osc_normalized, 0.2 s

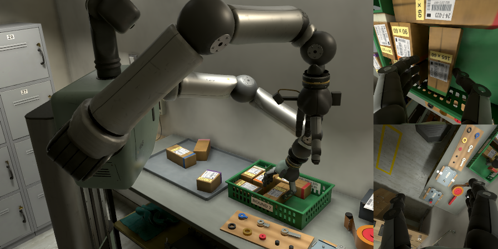R 562 -3 476, 0 0 -100, 0 100 0, 126, tips 0 -75 145, 23 74 147, 0 74 147, -23 74 147. L 508 428 73, -36 25 -90, 74 -52 -44, 68, tips 0 45 145, 23 -41 147, 0 -41 147, -23 -41 147. Base. Camera 430 -842 869, -19 91 -37, 98 18 -7

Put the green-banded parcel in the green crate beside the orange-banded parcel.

[-0.009, 0.009, 0.004, 0.000, 0.000, 0.000, -1.00, 0.000, 0.000, 0.000, 0.000, 0.000, 0.000, 0.000, 0.000, 0.000, 0.000, 0.000, 0.000, -0.083, 0.064, 0.005, 0.013, 0.004, -0.001, -0.06, 0.000, 0.000, 0.000, 0.000, 0.000, 0.000, 0.000, 0.000, 0.000, 0.000, 0.000, 0.000, 0.000, 0.000, 0.000]
